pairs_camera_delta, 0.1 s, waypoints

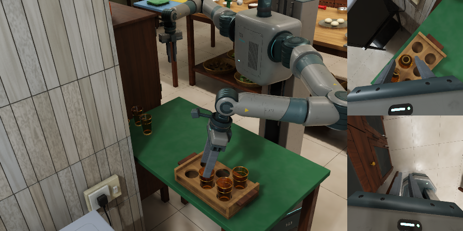R -8 -330 2031, 7 85 52, 90 -27 33, 22. L 111 175 1180, -20 84 51, -1 -52 85, 67. Base. Camera 1648, -7 -85 -52

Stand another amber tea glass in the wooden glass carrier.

R: position x=+0 y=+0 z=+1 rotation rx=-0.1 ry=-0.6 rz=-0.3 | L: position x=+0 y=-6 z=-3 rotation rx=+0.0 ry=+0.0 rz=-0.1 | base forward=+0 left=+0 turn_left=+0.0
